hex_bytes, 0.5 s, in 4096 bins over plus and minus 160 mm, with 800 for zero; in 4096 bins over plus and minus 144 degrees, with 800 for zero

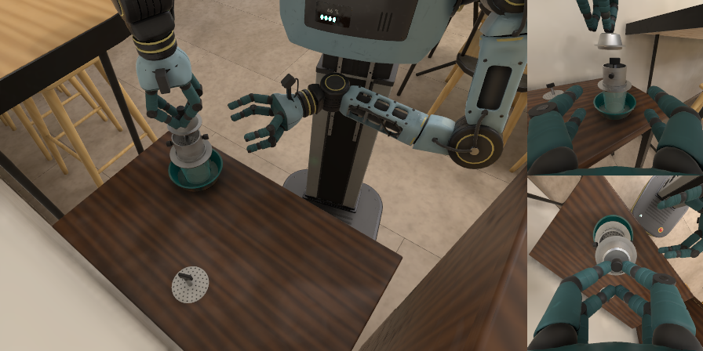R -174 429 461, 0 100 -2, 98 1 18, 10, tips 19 -11 131, 19 15 131, -19 6 128, -19 -6 128. L -70 537 538, -92 7 -37, -38 -1 93, 86, tips 19 51 131, 19 -51 131, -19 -51 131, -19 52 131. Base. Camera 654, -4 80 60, 100 5 0

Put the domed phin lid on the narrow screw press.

8297F6855800800800FFF80080080080080080080080080080080080080080080080080080038A800800800800800800800800800800800800800800800
